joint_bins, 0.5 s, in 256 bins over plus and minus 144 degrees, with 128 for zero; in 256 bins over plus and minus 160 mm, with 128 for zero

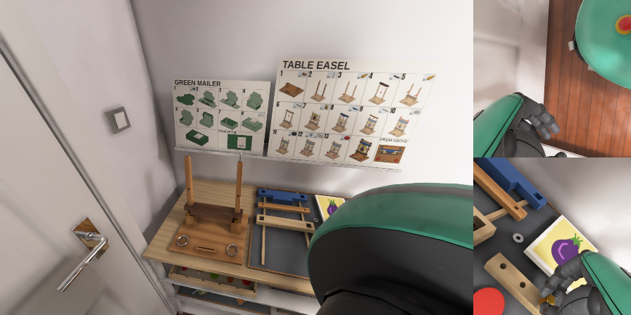R joints -46 25 55 89 62 -43 -19, 123 -676 831, -1 -1 -100, 81 -59 0, 4, tips 16 37 124, 24 54 125, 6 57 125, -10 40 59, -21 39 54. L joints -12 9 5 33 -2 -25 -4, 4 360 482, -68 16 -72, -73 -9 67, 25, tips 15 -27 124, 21 -67 126, 4 -66 125, -12 -68 122, -27 -70 109. Torso joints 370. Base. Head -36 31. Camera 83 -53 1450, 68 -50 -53, -59 -81 1

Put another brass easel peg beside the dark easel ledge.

126 127 129 138 122 125 135 0 127 129 128 128 127 127 128 128 128 128 129 127 127 130 126 128 128 128 128 128 128 128 67 128 128 128 128 128 128 128 128 128 128 128 128 128 128 128 128 128 128 128 128 128
